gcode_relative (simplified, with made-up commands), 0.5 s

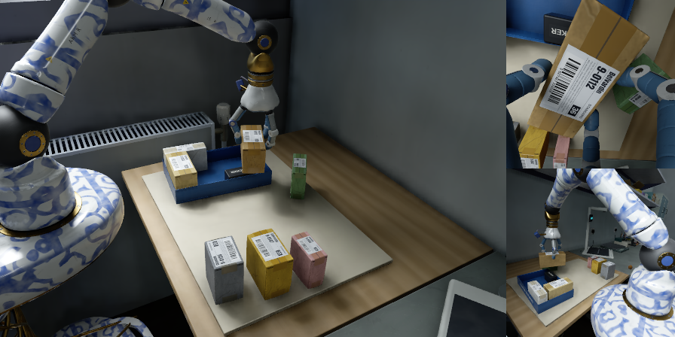R 573 -61 163, 0 0 -100, 82 -57 0, 63, tips 0 -50 147, 29 18 146, -29 18 146. Base. Camera 6 -757 636, 53 66 -53, 79 -61 2

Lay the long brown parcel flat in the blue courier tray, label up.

G91 G1 X1.9 Y58.5 Z-0.1 A-0.1 B0.1 C-32.7 S48.4
M100 (index) 1.3 -0.7 0.0
M100 (middle) -1.2 -0.6 -0.1
